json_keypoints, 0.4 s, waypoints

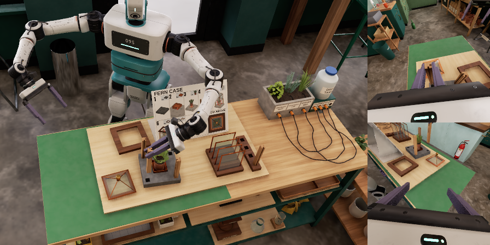R 564 -223 200, 20 76 -62, 97 -26 0, 128. L 663 302 264, 41 -68 -60, -85 -52 1, 19. Base. Camera 1596 608 1600, -65 -12 -75, -30 95 11
{"right": {"points": [540.1, -314.0, 274.8, 492.9, -204.1, 200.5, 635.5, -242.1, 200.1]}, "left": {"points": [613.6, 383.8, 336.5, 646.5, 291.7, 264.2, 679.9, 312.2, 264.0]}, "base": [0.0, 0.0, 0.000]}

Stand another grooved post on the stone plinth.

{"right": {"points": [539.9, -314.1, 274.9, 492.7, -204.0, 200.7, 635.3, -242.0, 200.2]}, "left": {"points": [617.2, 382.4, 268.1, 656.1, 294.4, 195.7, 673.6, 304.5, 195.7]}, "base": [0.0, 0.1, 0.000]}
